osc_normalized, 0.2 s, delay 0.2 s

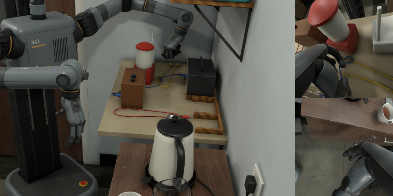R 502 -169 106, -55 -18 -82, 83 4 -56, 96, tips 17 -13 122, 29 106 124, 6 107 124, -18 107 121. L 306 608 120, -2 30 -95, 16 94 29, 12, tips 17 -27 107, 26 -66 109, 6 -44 75, -13 -40 66. Base. Camera 1423 -713 798, -61 63 -48, 70 71 5

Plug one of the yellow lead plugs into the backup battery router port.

[0.000, 0.000, 0.000, 0.000, 0.000, 0.000, -1.00, 0.000, 0.000, 0.000, 0.000, 0.000, 0.000, 0.000, 0.000, 0.000, 0.000, 0.000, 0.000, -0.122, 0.298, -0.116, 0.014, 0.196, -0.156, 0.76, 0.000, 0.000, 0.000, 0.000, 0.000, 0.000, 0.000, 0.000, 0.000, 0.000, 0.000, 0.000, 0.000, 0.000, 0.000]
